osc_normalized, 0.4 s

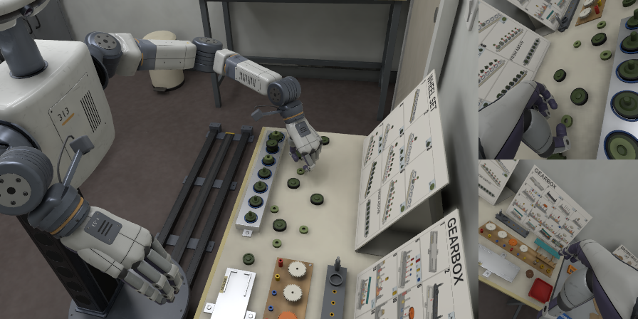R 460 -362 336, 0 0 -100, 100 0 0, 96, tips 15 -12 123, 21 106 124, 4 106 125, -13 107 122, -28 104 102. L 609 234 27, 0 0 -100, -71 71 0, 16, tips 17 -25 106, 17 -69 107, 7 -44 74, -10 -40 66, -22 -39 60. Base. Camera 747 -654 872, -26 70 -67, 96 26 -9

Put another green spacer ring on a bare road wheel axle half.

[0.000, 0.000, 0.000, 0.000, 0.000, 0.000, -1.00, 0.000, 0.000, 0.000, 0.000, 0.000, 0.000, 0.000, 0.000, 0.000, 0.000, 0.000, 0.000, 0.000, 0.000, 0.000, -0.007, 0.001, -0.121, 0.000, 0.000, 0.000, 0.67, 0.000, 0.000, 0.000, 0.000, 0.000, 0.000, 0.000, 0.000, 0.000, 0.000, 0.000, 0.000, 0.000, 0.000, 0.000, 0.000, 0.000, 0.000]
